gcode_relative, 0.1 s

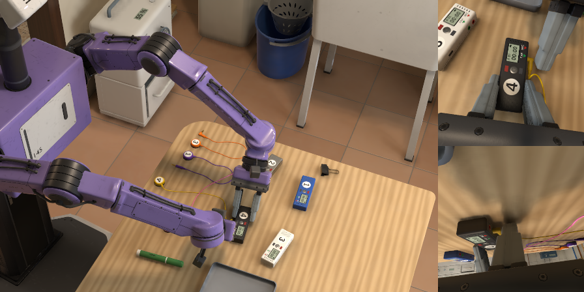R 615 61 22, -13 64 -76, -97 -23 -2, 0. L 645 124 20, 15 -63 -76, -97 -23 0, 37. Camera 1136 -936 1530, -32 60 -73, 87 49 2

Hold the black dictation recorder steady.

T2 G91 G1 X0.0 Y0.0 Z0.0 A0.0 B0.0 C0.0 S27.0
